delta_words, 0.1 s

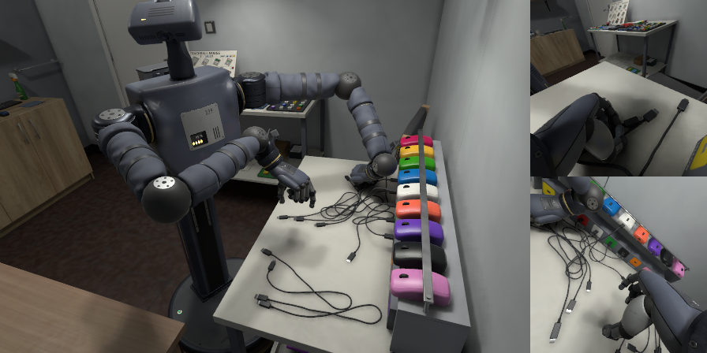R 46 550 765, 1 100 0, 93 -1 -36, 50, tips 15 2 124, 15 91 125, 6 43 74, -10 40 66, -21 39 59. L 329 677 1034, 31 88 35, 70 3 -71, 0, tips 20 -38 106, 19 -52 107, 6 -45 63, -10 -42 57, -22 -41 51. Base. Camera 672, -4 51 86, 100 8 0

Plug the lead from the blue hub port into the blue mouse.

R right 1 down 1 tipaway 0 open 1t500500500i500500500m500500500r500500501l500500500 L right 1 up 5 away 1 tipaway 0 open 1t500483490i503515490m500500500r499499499l500499499 B500500500
